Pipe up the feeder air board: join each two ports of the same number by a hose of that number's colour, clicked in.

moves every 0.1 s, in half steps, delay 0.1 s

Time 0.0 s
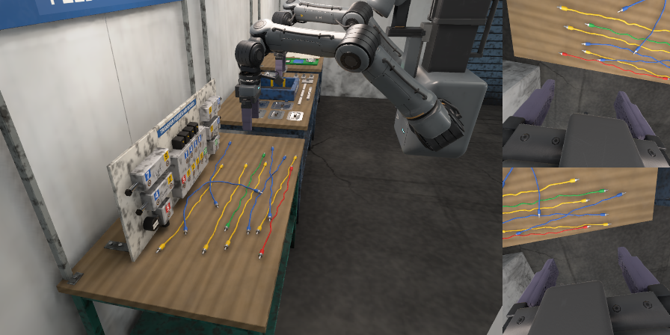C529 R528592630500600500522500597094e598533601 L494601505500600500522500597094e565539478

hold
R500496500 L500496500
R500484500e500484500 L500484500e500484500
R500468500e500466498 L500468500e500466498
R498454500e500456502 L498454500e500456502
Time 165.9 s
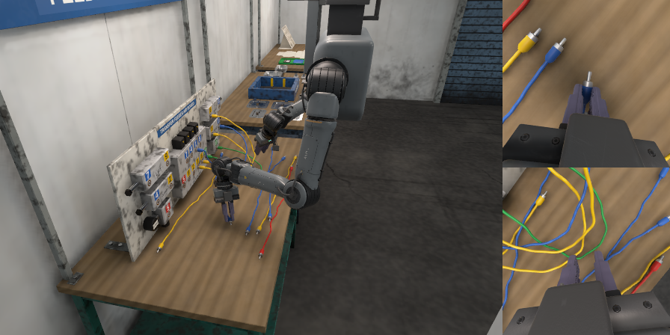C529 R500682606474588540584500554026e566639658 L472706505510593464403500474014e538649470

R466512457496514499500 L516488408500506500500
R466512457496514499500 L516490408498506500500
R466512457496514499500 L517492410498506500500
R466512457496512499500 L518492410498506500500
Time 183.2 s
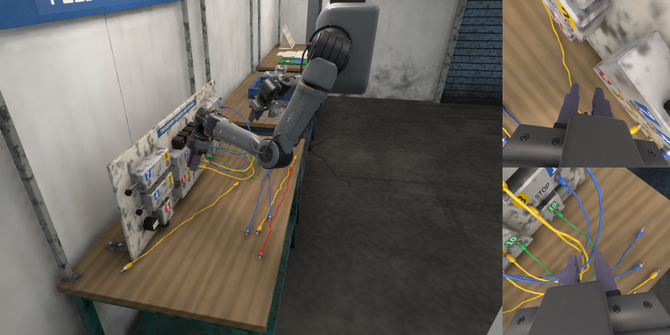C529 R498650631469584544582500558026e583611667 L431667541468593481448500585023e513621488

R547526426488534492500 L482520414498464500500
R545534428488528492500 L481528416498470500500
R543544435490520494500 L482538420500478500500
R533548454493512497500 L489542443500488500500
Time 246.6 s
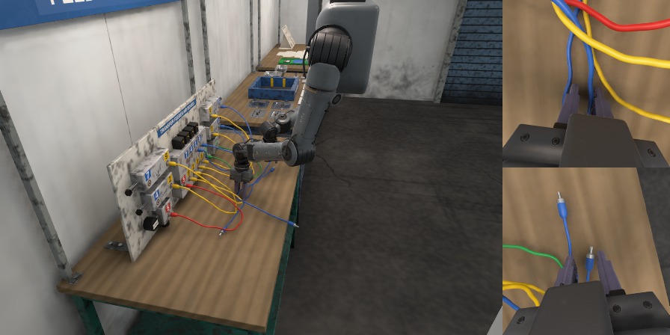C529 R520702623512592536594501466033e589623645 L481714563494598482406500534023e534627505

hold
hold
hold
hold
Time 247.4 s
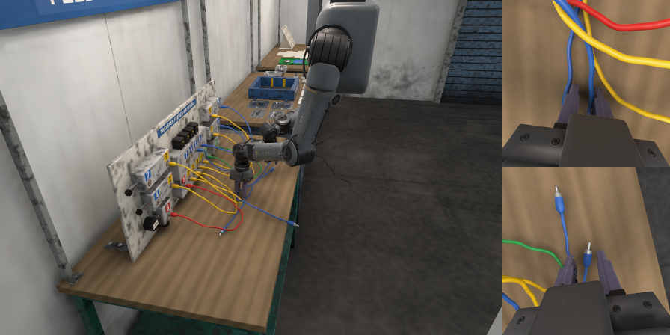C529 R520702622512593536594500466033e589623644 L481714563494598482406500534023e534627505

hold
hold
hold
hold
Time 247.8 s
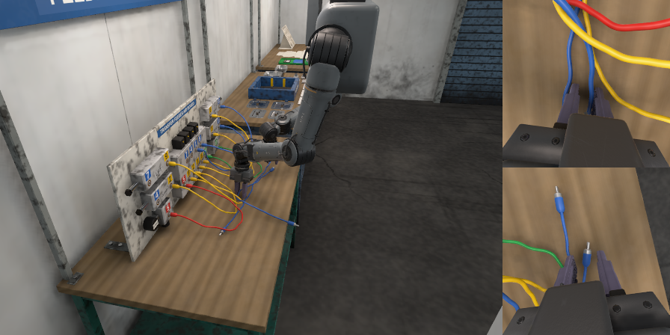C529 R520702622512593536594500466033e589623644 L481714563494598482406500534023e534627505

hold
hold
hold
hold
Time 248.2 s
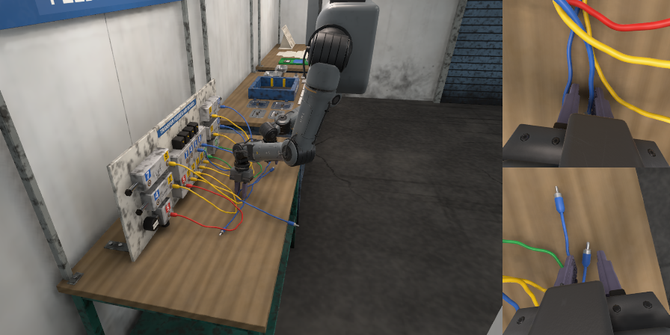C529 R520702622512593536594500466033e589623644 L481714563494598482406500534023e534627505

hold
hold
hold
hold
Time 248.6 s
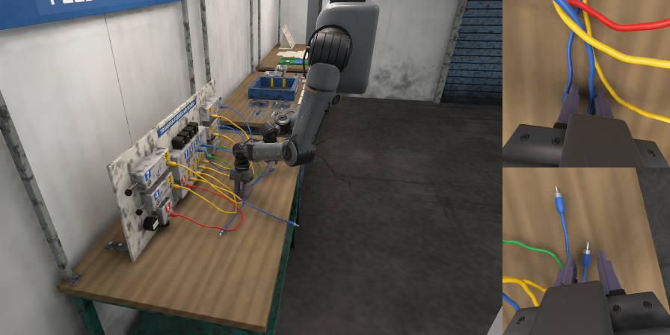C529 R520702622512593536594500466033e589623644 L481714563494598482406500534023e534627505

hold
hold
hold
hold
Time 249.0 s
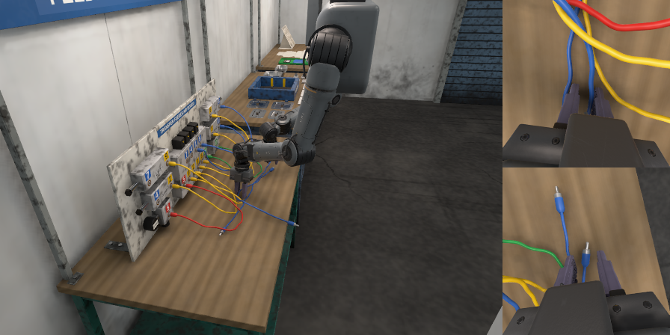C529 R520702622512593536594500466033e589623644 L481714563494598482406500534023e534627505

hold
hold
hold
hold
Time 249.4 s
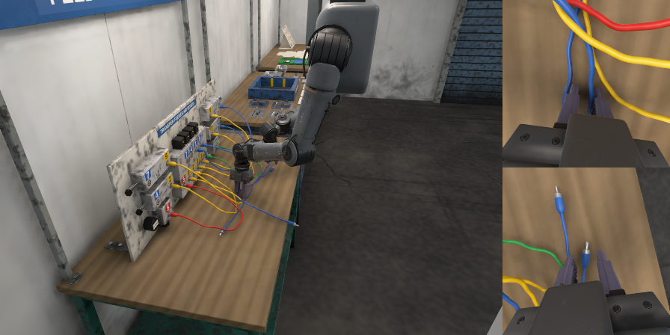C529 R520702622512593536594500466033e589623644 L481714563494598482406500534023e534627505

hold
hold
hold
hold
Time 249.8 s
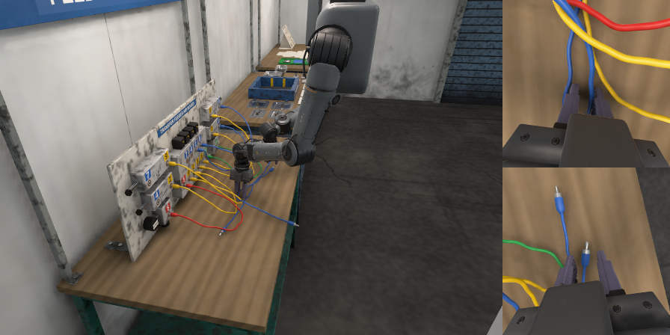C529 R520702622512593536594500466033e589623644 L481714563494598482406500534023e534627505

hold
hold
hold
hold
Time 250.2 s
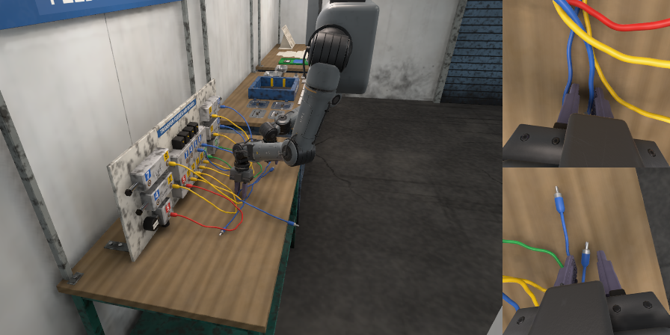C529 R520702622512593536594500466033e589623644 L481714563494598482406500534023e534627505

hold
hold
hold
hold
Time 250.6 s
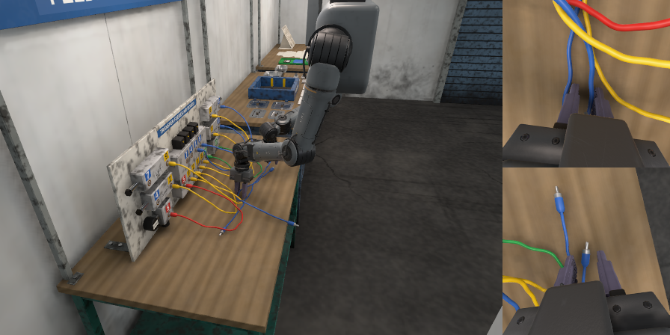C529 R520702622512593536594500466033e589623644 L481714563494598482406500534023e534627505

hold
hold
hold
hold
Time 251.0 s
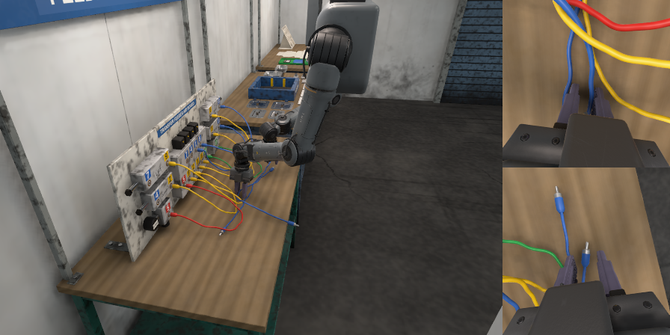C529 R520702622512593536594500466033e589623644 L481714563494598482406500534023e534627505

hold
hold
hold
hold
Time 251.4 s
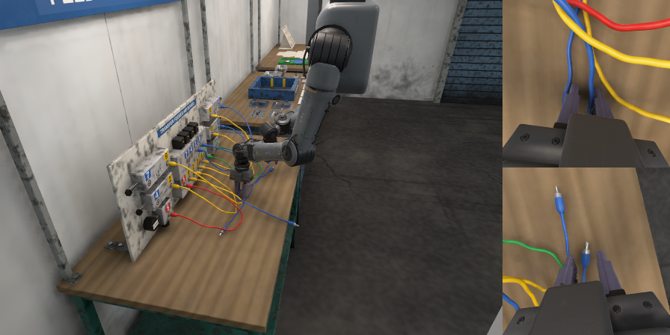C529 R520702622512593536594500466033e589623644 L481714563494598482406500534023e534627505

hold
R501506506500506500490 L500500500502500500500
R503512512500512500500 L500500500504500499500
R505516511500518500500 L500502500506500499500
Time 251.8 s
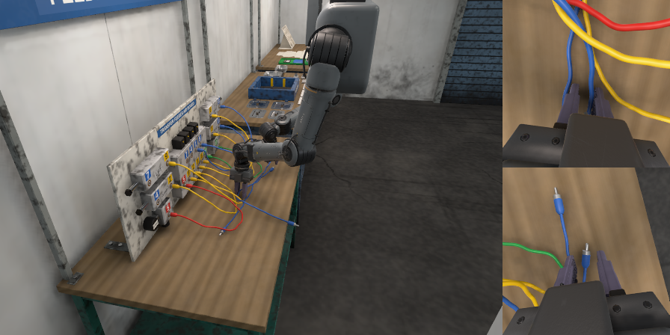C529 R520703623514593535593500462033e589623643 L481714563494598483406500534023e535627505

R504518509500522500500 L500502500508500498500
R502520508500524500500 L500500500509500496500
R502524508500524500500 L500500500509500496500
R501528506500518500500 L500500500506500499500
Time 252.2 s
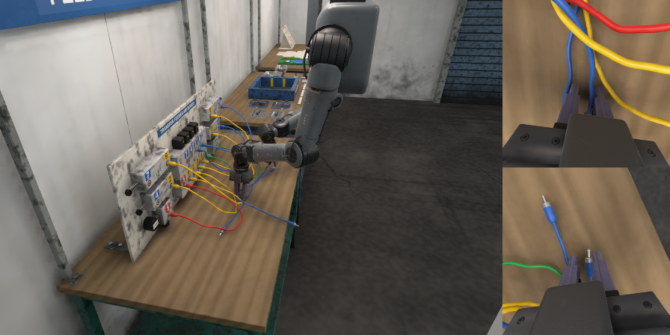C529 R521708625521593532583500445023e589625638 L480714563497599490406500534023e538628505

R503528503500510500500 L500502498504500499500
R500524500
R500516500 L500500500
R498508498
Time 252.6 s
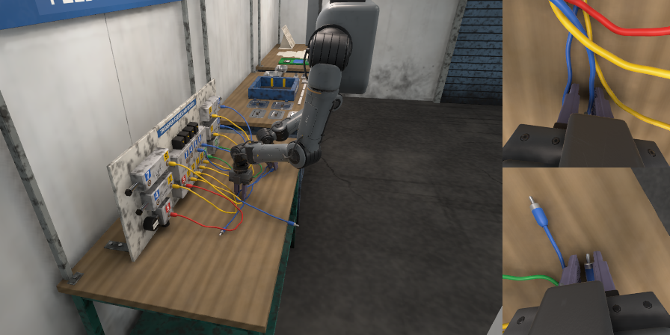C529 R521713626522593531582500443023e588626636 L480714563497600492406500535023e539628504

R497504497
R494502491
R491500488
R490500484
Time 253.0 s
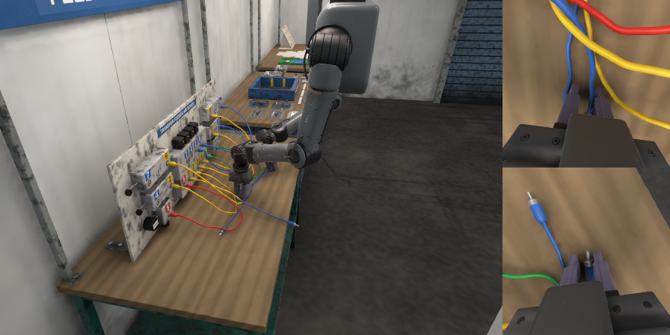C529 R520713624521593531582500443023e586626635 L481714563497600492406500535023e539628504

R491500486
R494500491
R494500493
hold
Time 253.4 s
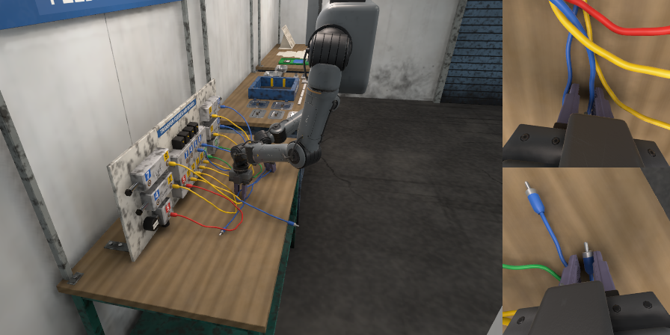C529 R518713622522593531582500443023e584627634 L481714563497600492406500535023e539628504

hold
R502502500500500500477
hold
hold
hold
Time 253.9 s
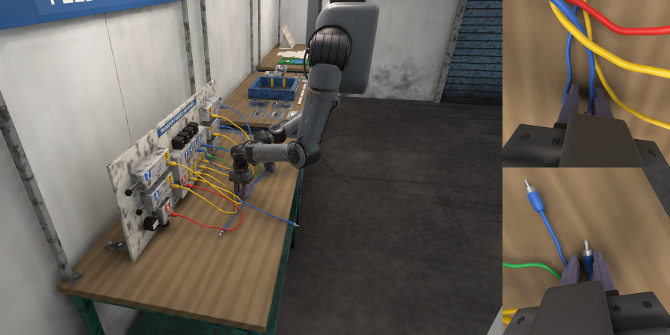C529 R518713621522593531582500443017e584627634 L480714563497600492406500535023e539628504

R498502502
hold
hold
hold
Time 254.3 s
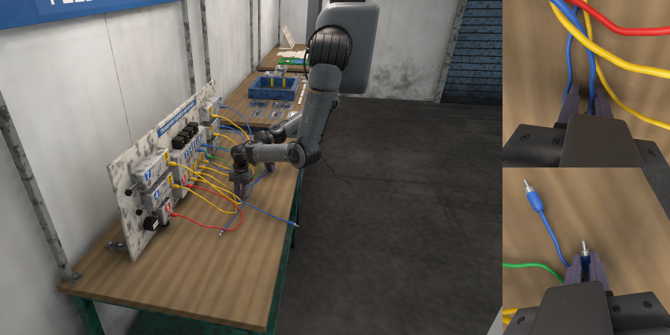C529 R518713621522593531582500443014e584627634 L481714563497600492406500534023e539628504

R507492513
R514482527 L500500500500500500505
R524478544
R531478555
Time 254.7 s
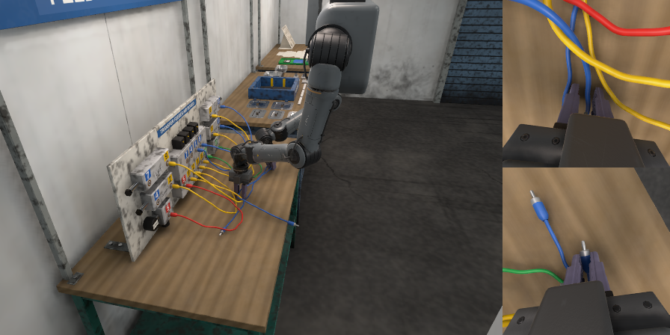C529 R521710627521593531582500443014e589625637 L481714563497600492406500535023e539628504

R535480564 L500498502496502501500
R539482571502498500500 L500498502493504504500
R539486573502496500500 L498498502487506505500
R539488571500494500500 L500500502483508506500
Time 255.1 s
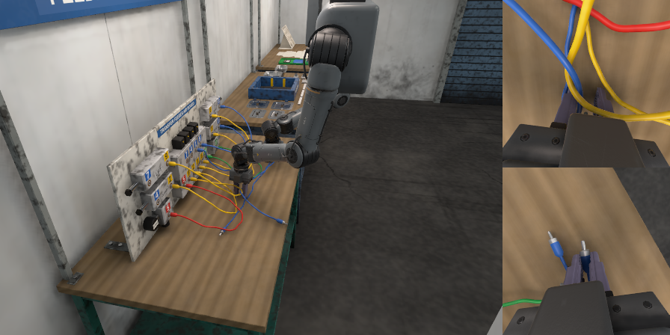C529 R529706641521593531583500444014e600622641 L481714563494599486407500537028e536628505

R540490575502494500500 L498498500483508506500
R542492575502494500500 L500498500483508508500
R541494573502494500500 L500498502483508508500
R543494572502496500500 L500500500485508507500
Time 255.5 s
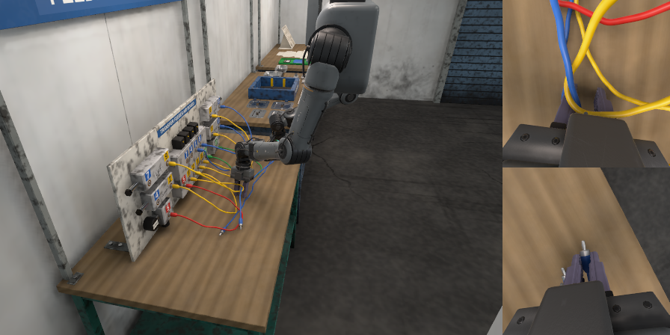C529 R539704659519592533586501448014e611618642 L480713563487595473410500544028e529626507

R542494575502496500500e537482500 L500498502487508505500
R543496572502494498500e533484499 L500498502489506505500
R545496574502494498500e530486495
R545496570500496500500e526488490
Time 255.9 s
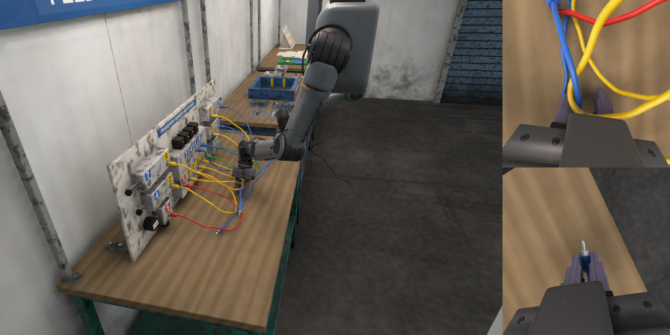C529 R548703673519592534587500451014e618614640 L480713564483593467412500547028e526625509

R546498567500496500500 L502500498500500500500
R544498568 L500500500
R540498561
R534498550
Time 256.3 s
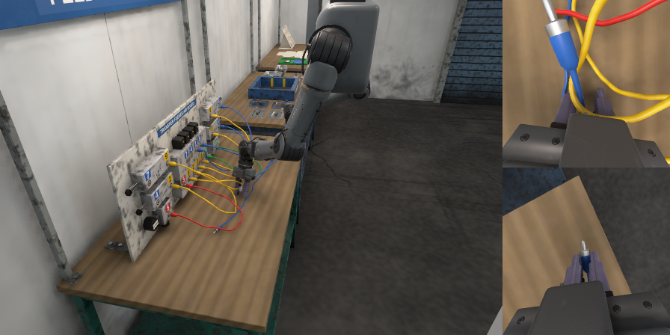C529 R557703688518592534588500453014e622613637 L480713564483593467412500547028e526625509

R527498539502500500500
R518498527
R509500514
R503500503
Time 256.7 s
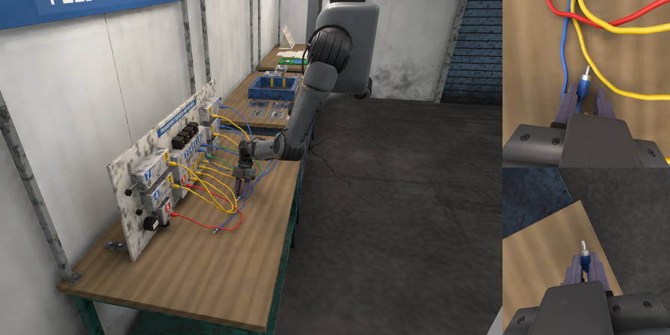C529 R562703694518592535588500453014e623612637 L480713564483593467412500547028e526625509

hold
hold
hold
hold
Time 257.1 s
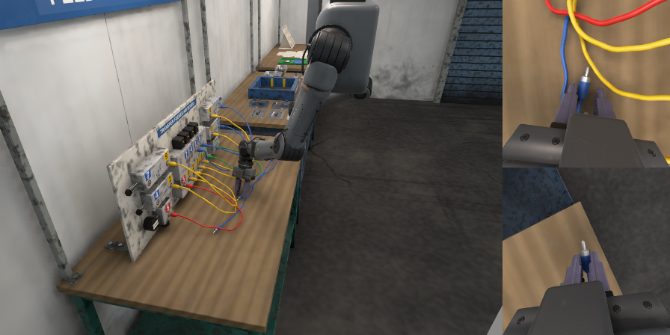C529 R562703694518592535588500453014e623612637 L480713564483593467412500547028e526625509

hold
hold
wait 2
L501500496
L502502491
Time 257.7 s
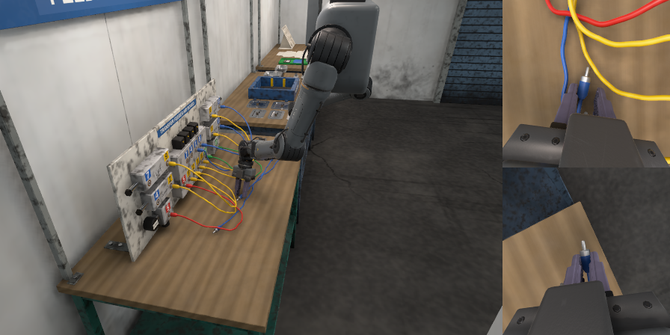C529 R562702694518592535588500453014e623612637 L480713563483593467412500547028e526625508

L502502489
L500502492
hold
hold
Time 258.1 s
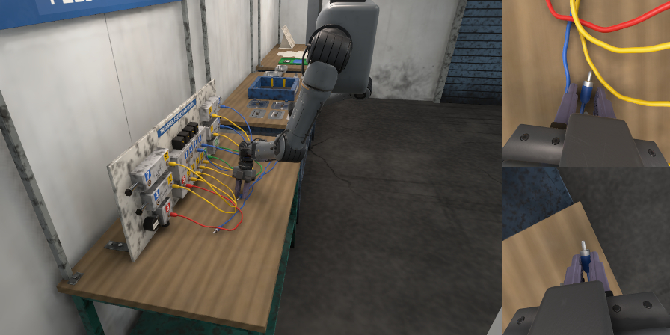C529 R562703694518592535588500453014e623612637 L480713562483593467412500547028e527625507

L500500500500500500472
hold
hold
hold
hold
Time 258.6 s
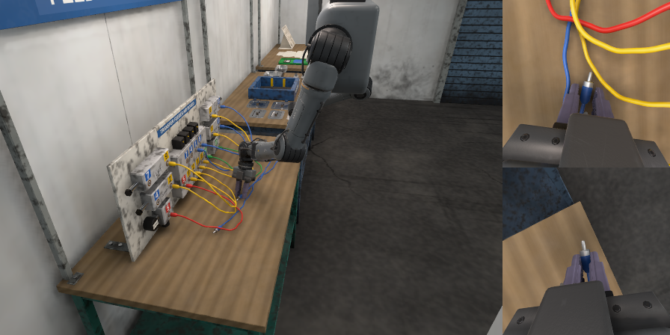C529 R562703694518592535588500453014e623612637 L480713562483593467412500547015e527625507

hold
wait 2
R497476497 L506494507
R492448494500498500500 L509484514
R485428487500492500500 L515468521500506500500
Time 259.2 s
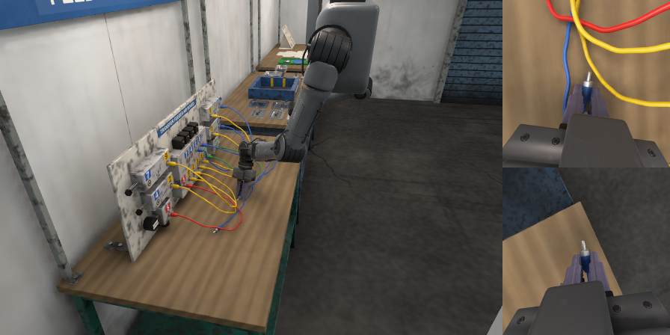C529 R561699693518592535588500453014e624612634 L481712563483593467412500547014e527625507

R477418481500484500500 L515452523500512500500
R471424474500474498500 L514446515500520500500
R469438470500466498500 L510444510500526500500
R469450470500462500500 L509448504498526500500
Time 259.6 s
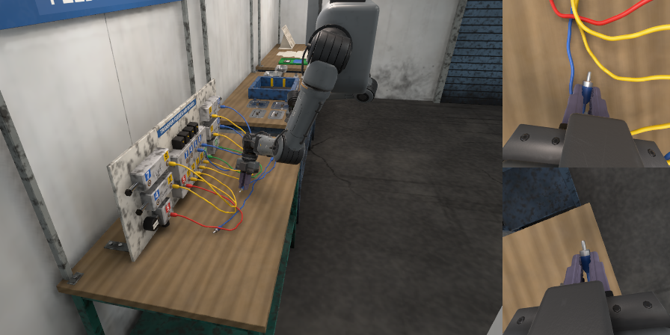C529 R555681688512592538596500471014e627612628 L485700567478593470419500559014e524625501

R466458469498460500500 L509450502500526500500
R461462466498462500500 L510448498500526500500
R458464458500462500500 L508444492500526500500
R454464453500462500500 L508442492500528498500
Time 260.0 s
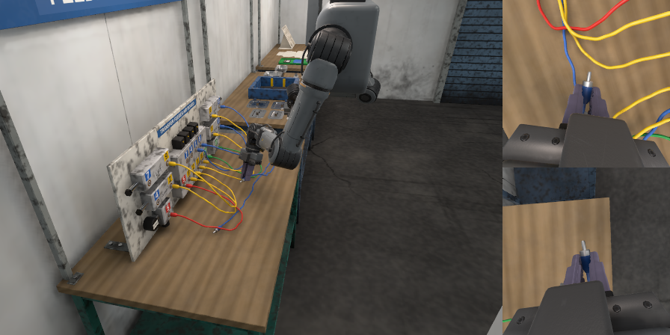C529 R548673681501592539600500496014e628612625 L486690566473593474431500572014e520624493

R451466447500462498500 L512442489500528498500
R446470441500462500500e479514497 L511442483498526500500
R442472435500462500500e476516501 L510444479500526500500
R437474428498462500500e473520500 L511450477500526500500
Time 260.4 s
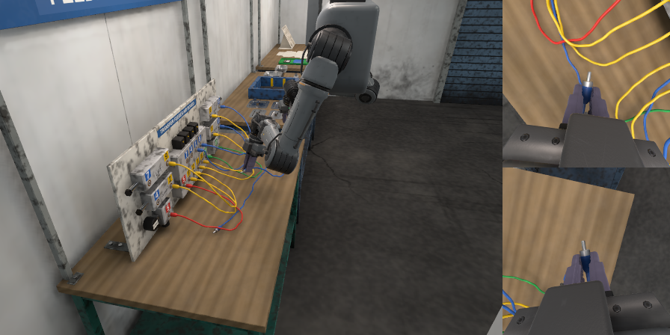C529 R537665669490592538597500525014e625614626 L489677563468593480448500585014e517623484

R432480419498464500500 L514454470500526500500
R430482415500464500500 L511458469500526500500
R430484415500466498500 L509464467500524500500
R431488413498468498500 L506470462498522500500e515492447
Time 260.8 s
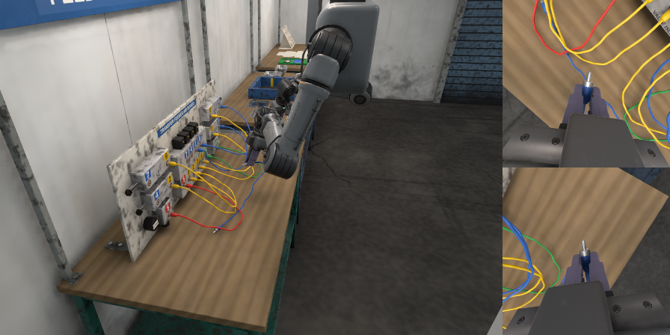C529 R522661652481592534586499551014e617618630 L491667557465593488466499594014e517620473

R431490411498468500500e440530497 L502474456498522500500e520492444
R433492413500468500500e435526502 L500478453500522498500e521486440
R433494415500468500500e431526495 L495480450500522500500e525484437
R431496411498470500500e428524490 L487484443500522500500e534482435
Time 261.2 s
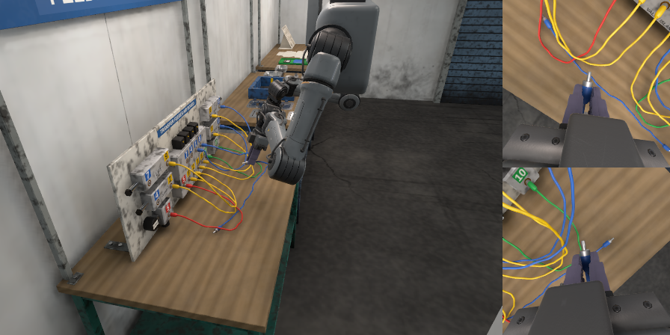C529 R505658630472592528569499572014e602624630 L491661546463593494484500599014e522617460

R431498411498470500500e425520486 L484488440500522500500e547482436
R431500413498468500500 L478490437500522500500e566484440
R431502413498468500500 L472490432500522500500e587490451
R434502417500470500500 L466492430500522500500e618504477
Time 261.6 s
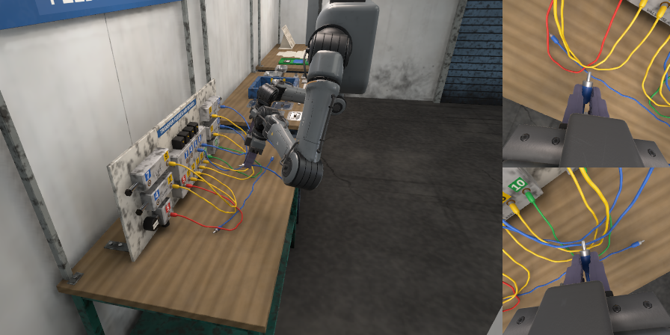C529 R492658613467592521553500585014e585628627 L487659534463593500499500600014e537615447

R437502420500470500500 L459494429500522502500e651522523
R441502431498474500500 L456498432500518502500e657534577
R448504442498480498500 L456500434498514502500e630534620
R449504448500482500500 L452500435498512502500e591532650
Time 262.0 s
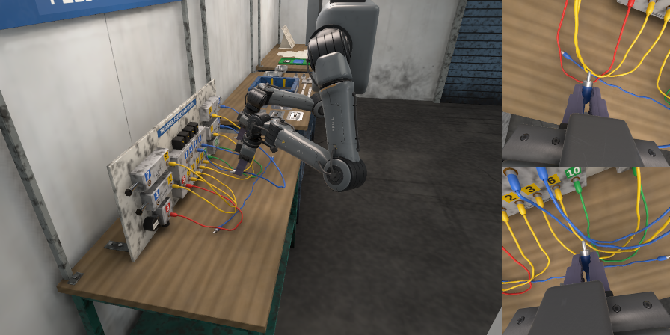C529 R477659595464593513532500595014e569629624 L478658517463593507516499599014e571621464

R449504448500486500500 L448502434498508500500e543526664
R450504450500488500500 L445506437500506500500e499520658
R445506449498490500500 L432506437498506500500e453518629
R441510450 L421510442e420516592
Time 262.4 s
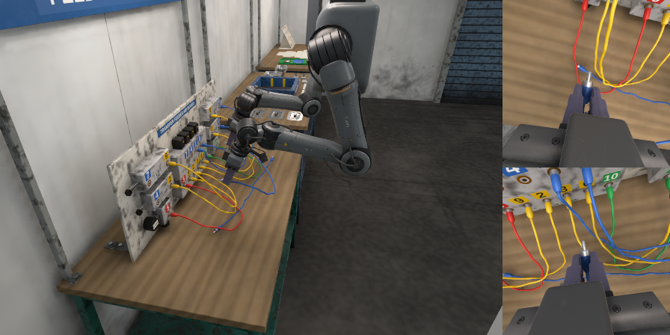C529 R467660585463592510524499597014e555626623 L468659504464593508521500598014e574626499

R438510454 L408512449500502500500e399514554
R440512460 L401514461
R444516472 L398518474
R449518481 L396524485
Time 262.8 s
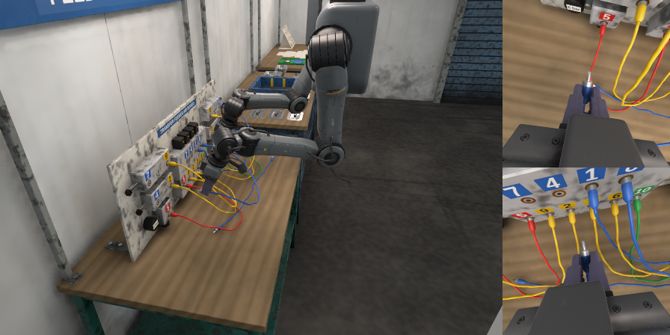C529 R454663576463593509523499597014e539620623 L448662493464593508523500597014e551628507

R451518491 L397530499
R452516498 L406534511
R460514503 L423534515
R468508505 L446530514
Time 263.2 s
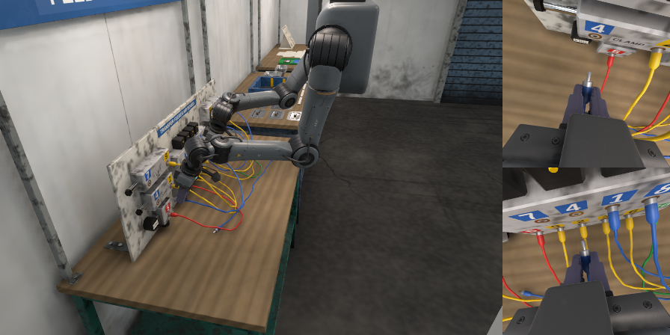C529 R443667575463593509523500597014e530614623 L427669492464593508523500597014e533627506

R481504506 L468522511
hold
R500502500
L500500502
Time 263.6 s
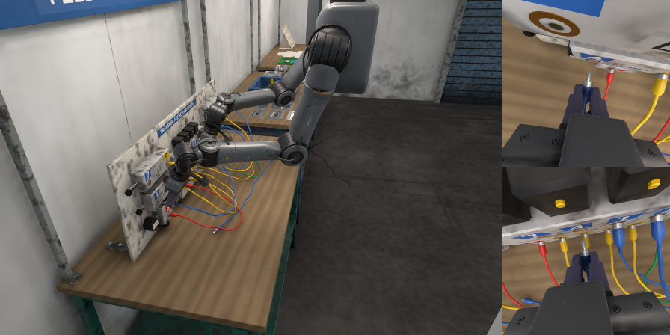C529 R439668575463592509523500597014e528613623 L421673494464593508523500597014e529626507

hold
hold
hold
hold
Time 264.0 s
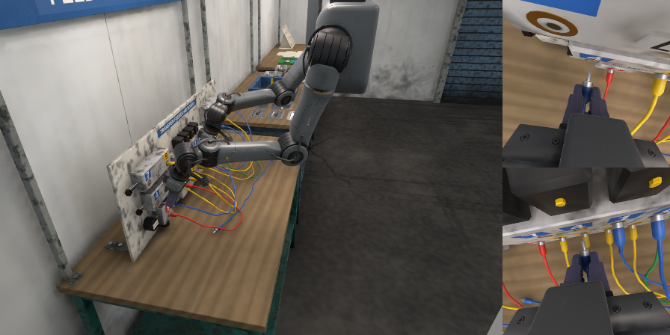C529 R439668575463592509523500597014e528613623 L421673494464593508523500597014e529626507

hold
R492500502 L492500502
R484500502 L484500504
R482498502 L482498504
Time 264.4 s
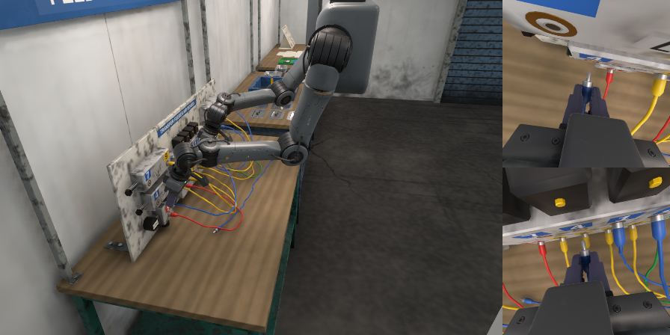C529 R438668576463593509523500597014e527612623 L419673494464593508523500597014e528625507

R486498501 L486498503
R488500503 L489500505
R484498504 L487500505
R479496507500500502500 L481498506
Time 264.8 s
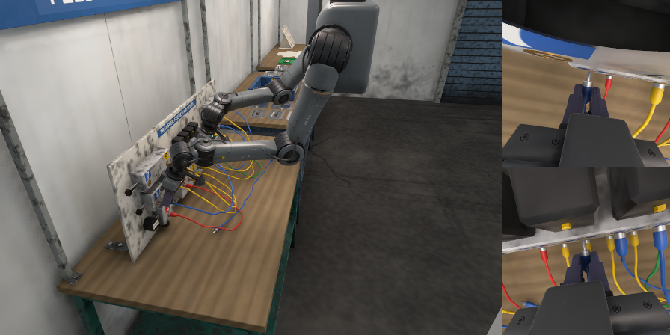C529 R435668576463593509523500597014e525611622 L417673495464593508523500597014e525625506

R475492508 L475492508500502502500
R468490511501502504500 L470490511501502506500
R462486515499504506500 L464488512
R458484516500504508500 L458484516500502508500
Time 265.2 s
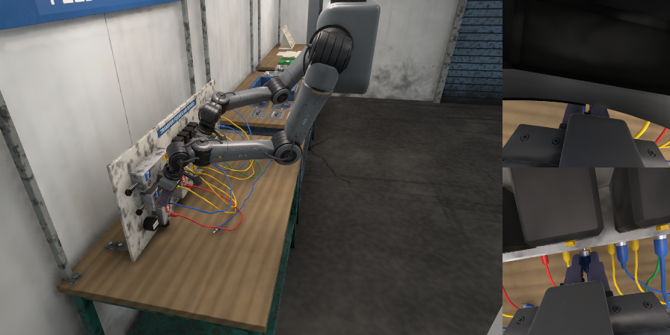C529 R433668577464593509523500597014e523609621 L415673495464593508522500597014e522624506

R451482519 L453482517500502510500
R451480519 L456480516
hold
R459480517503504512500
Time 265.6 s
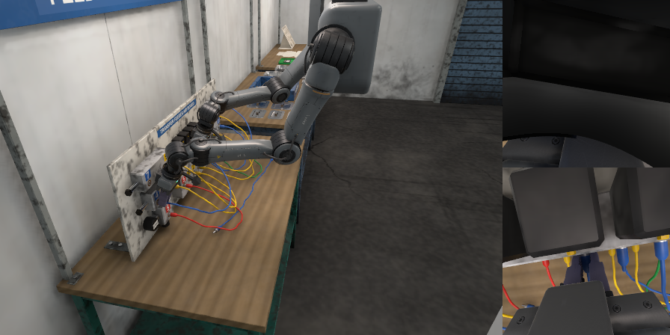C529 R432668577464593508523500597014e521608620 L414673496464593508522501597014e520623506

hold
R459480517
hold
R461482517 L459480518
R468484513502502508500 L468484513502502508500
